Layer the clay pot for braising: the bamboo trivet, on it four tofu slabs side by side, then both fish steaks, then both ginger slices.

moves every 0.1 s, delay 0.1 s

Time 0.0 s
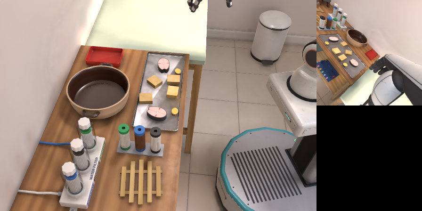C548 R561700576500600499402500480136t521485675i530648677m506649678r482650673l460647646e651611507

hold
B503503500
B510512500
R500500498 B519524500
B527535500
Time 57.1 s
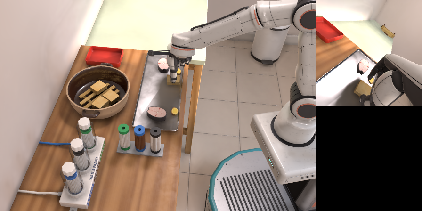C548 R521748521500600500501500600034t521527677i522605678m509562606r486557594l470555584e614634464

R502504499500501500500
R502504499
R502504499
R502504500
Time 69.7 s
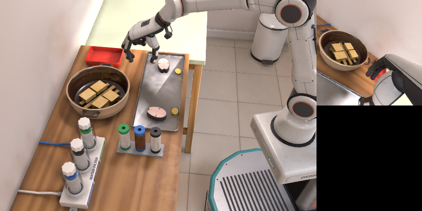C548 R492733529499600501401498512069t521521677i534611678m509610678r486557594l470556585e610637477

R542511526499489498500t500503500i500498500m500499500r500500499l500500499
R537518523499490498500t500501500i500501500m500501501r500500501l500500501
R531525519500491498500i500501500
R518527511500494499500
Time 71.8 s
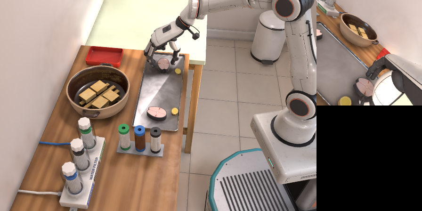C548 R510753543500600500400500493066t522523677i534610678m509610678r486557594l470556585e608641487

R500504500
R501505500
R501505499
R501505499
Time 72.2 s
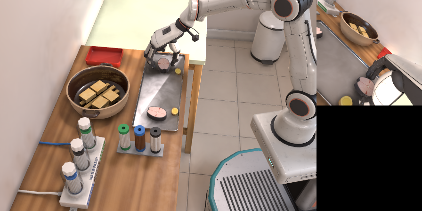C548 R510755544500600500400500493066t521523677i534610678m509610678r486557594l470556585e607641488

R500504499
R501499499
hold
hold
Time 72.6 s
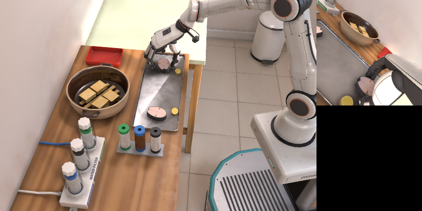C548 R510756543500600500400500493066t521523676i533610678m509610678r486557594l470556585e608641488

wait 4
Rt500503500i500498500m500497500
Rt500508500i500492500m500491500
Rt500512500i500489500m500488500
Rt500511500i500489500m500494500
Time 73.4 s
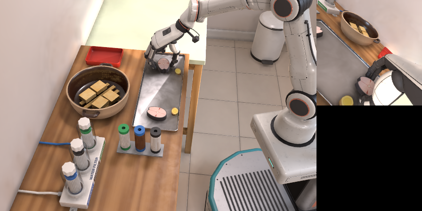C548 R510756543500600500400500493051t522530677i534603678m509602678r486557594l470556585e608641488

Rt500503500i500496500m500494500
R500499500t500503500i500496500
Rt500504500
R501499499t500505499i500498500m500498499r500500499l500500499
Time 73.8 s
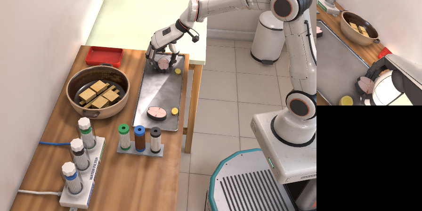C548 R510756544500600500400500493045t522532677i534598678m509598679r486557594l470556585e607641488

Rt500510498i499496499m500496498r500500496l501500496
Ri499495499m500495498
Rr500500496l501501496
Rr500500496l501501496
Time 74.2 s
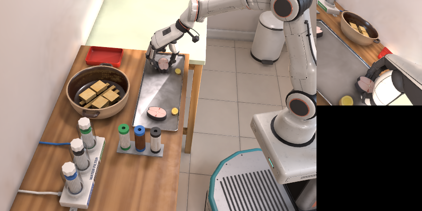C548 R510756543500600500400500493039t521535676i533596678m509596678r486557589l470556580e608641488

Rr500500496
Rr500501496l500501497
Rr500501496l500501497
R501497500r500501496l500501497
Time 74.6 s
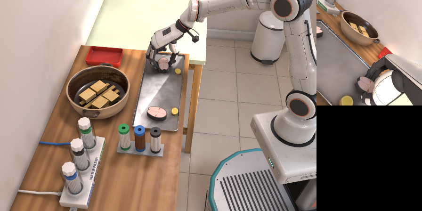C548 R510756543500600500400500493039t521536676i533596678m509596678r486558584l470558576e608641488

R500484499500503500500r499501496l500501497
R499469498500506500500
R493458491500509500500r499502498l500501498
R486456483500511500500
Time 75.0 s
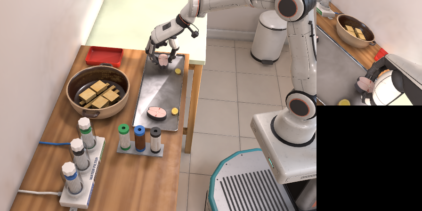C548 R508744542500600500400500501039t521536676i533596678m509596678r486559580l469559573e611638483

R476462474500513500500t501507499r500502499
R469473467500513500500r500502499
R466483463501513500500
R465488462501513501500m500496499
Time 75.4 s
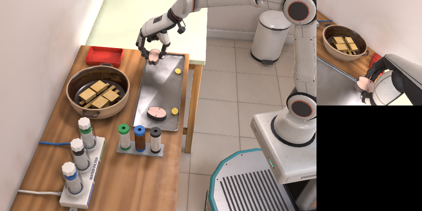C548 R496732529501600500402501521038t522537676i533596678m509596677r486561579l469559572e612636474

R464493461500514501500t500506499
R466497463500514501500
R464499461500514501500
R464499460500513501500t500505499r500500501l501500501
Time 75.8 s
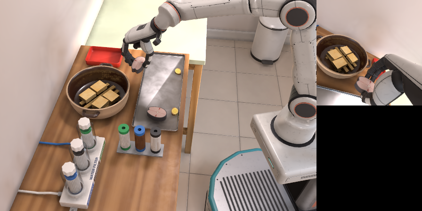C548 R480730513501600500409501541037t522537676i533596678m509595677r486561579l469559572e606637470

R463499460500513501500i500497500m500498500
R462499460500513501500r500499502l501499502
R464500461500512501500t500504499
R465500461500511501500i500498499r500499502l501499502
